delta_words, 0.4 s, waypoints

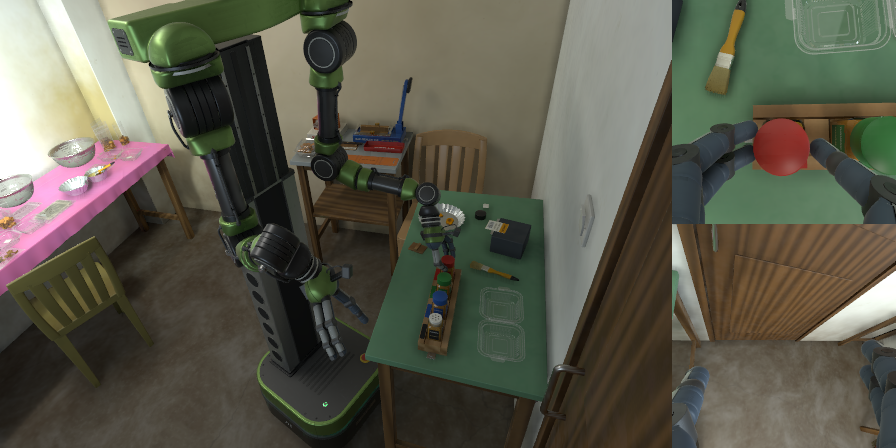R -51 702 551, 44 72 -54, -36 -41 -84, 126, tips 0 -75 146, 12 74 147, -12 74 147. L 254 984 1033, 36 93 -9, -43 8 -90, 44, tips 0 31 145, 12 -31 147, -12 -31 147. Base. Camera 1091, -7 61 79, 99 11 0

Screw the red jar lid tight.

R right 1 near 1i500500500m500500500 L right 2 up 1 near 3 tipnear 1 ccw 44 tipright 1 open 1t500501500i500500500m500500500 B500500500
